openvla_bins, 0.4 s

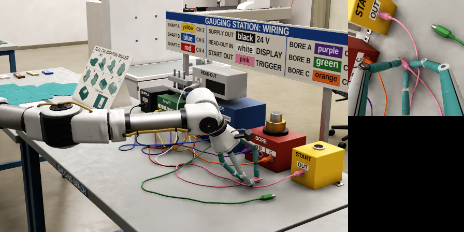R 222 181 1437, 51 72 48, -73 65 -19, 23, tips 0 -19 199, 14 8 199, -16 8 199. Base. Camera 1447, -1 -96 -28

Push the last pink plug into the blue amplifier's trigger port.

135 131 131 129 139 129 17 128 132 129 121 123 127 135 123 128 128 128 128
